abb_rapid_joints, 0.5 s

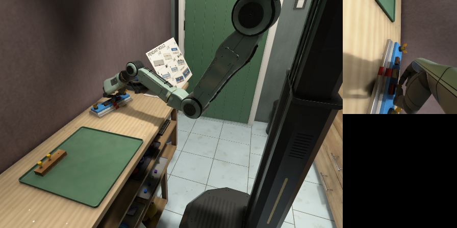R joints 12 21 93 8 -63 -67, 754 -134 53, 40 -53 -75, 76 64 -5, 1, tips 22 40 129, 24 69 131, 8 53 89, -13 48 80. Torso joints 612. Base. Camera 65 713 585, 32 -78 -54, -93 -37 -2
MoveAbsJ [11.7,21.1,92.7,8.1,-63.3,-67.3], vmax, fine, tool0;
g_MoveTo 1.5;
Set_thumb [22.3,40.0,129.1];
Set_index [24.3,68.6,131.4];
Set_middle [8.3,52.5,89.2];
Set_ring [-13.3,48.4,79.5];
Set_torso [612.4];
Set_base [0.0,0.0,0.0];

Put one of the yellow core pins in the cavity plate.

g_MoveTo 0.4;
Set_thumb [22.3,43.5,127.3];
Set_index [24.4,65.7,129.5];
Set_middle [8.4,52.6,81.7];
Set_ring [-13.2,48.4,72.9];
Set_base [-0.1,0.0,0.0];
